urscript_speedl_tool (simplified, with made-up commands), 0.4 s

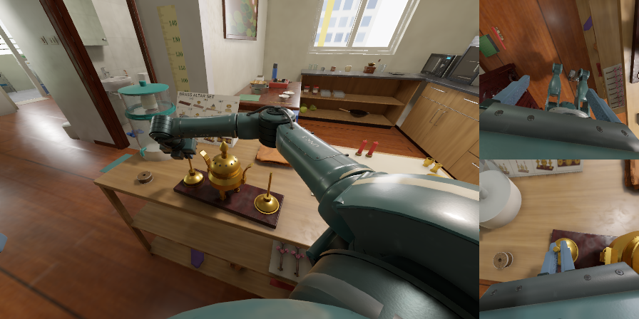R -202 360 520, 3 82 57, 100 0 -6, 8. L -299 160 44, 0 100 0, 80 0 60, 110. Base. Head -37 36. Camera 516, 0 59 81, 100 0 0

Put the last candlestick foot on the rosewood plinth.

right: speedl(in_tool([-0.014, 0.000, 0.022, 0.00, 0.00, 0.00]), a=5)
right: rq_move(255)
left: speedl(in_tool([0.000, 0.000, 0.000, 0.00, 0.00, 0.00]), a=5)
left: rq_move(0)
set_base([0.000, 0.000, 0.000])
set_head([0.00, 0.00])
